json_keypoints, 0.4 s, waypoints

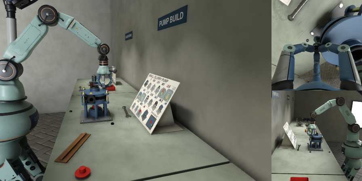R 518 37 1027, 0 1 -100, -96 -29 -1, 12, tips 0 -14 132, 12 7 132, -12 7 132. Base. Camera 412 -1108 1258, 27 94 -22, 96 -27 1
{"arm": {"points": [517.9, 36.2, 1147.3, 533.5, 41.7, 1027.4, 503.2, 32.5, 1027.2], "thumb": [0.0, -14.2, 132.0], "index": [11.7, 6.6, 131.8], "middle": [-12.0, 6.9, 132.3]}, "base": [0.0, 0.0, 0.000]}

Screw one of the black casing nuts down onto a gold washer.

{"arm": {"points": [518.1, 36.4, 1146.5, 536.9, 45.1, 1026.6, 500.0, 29.7, 1026.4], "thumb": [0.0, -19.1, 131.6], "index": [16.0, 9.1, 132.0], "middle": [-16.0, 9.1, 132.3]}, "base": [0.0, 0.2, 0.000]}
